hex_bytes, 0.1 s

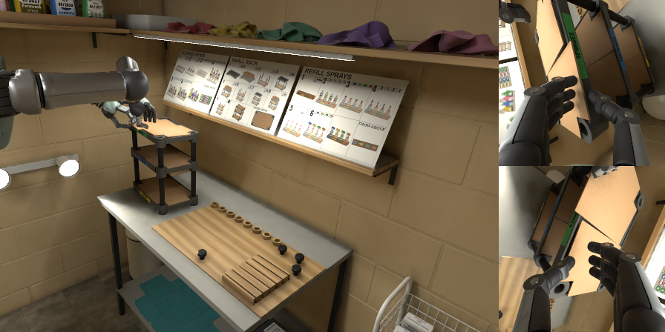R -437 404 1480, 17 80 57, 23 -59 77, 20, tips 0 -20 145, 23 18 146, 0 18 146, -23 18 147. L -556 446 1602, 80 60 3, -59 80 -5, 20, tips 0 20 145, 23 -16 146, 0 -18 146, -23 -19 146. Base. Camera 1619, 2 37 93, 100 -6 0

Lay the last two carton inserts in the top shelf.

800800800800800800D788008008008008008008008008008008008008058057FC800800800D638007F07F6800800800800800800800800800800800800
